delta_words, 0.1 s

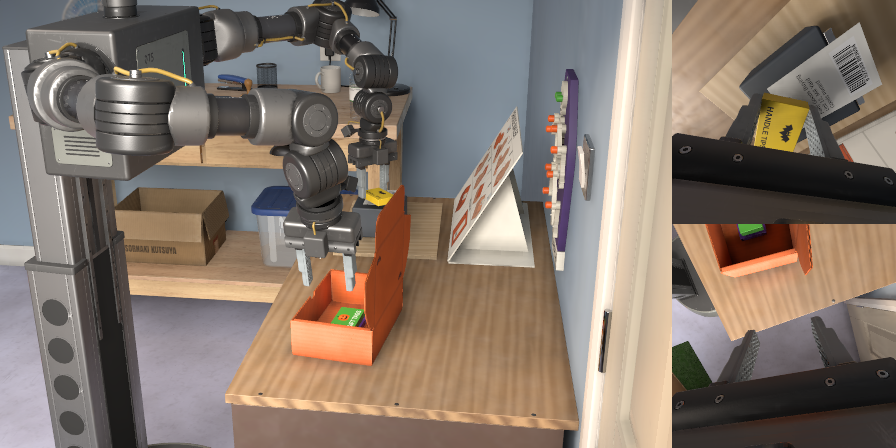R -22 571 1236, 7 97 25, 95 1 -30, 60. L 76 668 1950, 0 100 1, 87 0 50, 49. Base. Camera 785, -1 36 93, 100 2 0

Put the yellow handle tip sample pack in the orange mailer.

R right 0 tipaway 0 L left 6 near 64 cw 10 close 4 B500500500
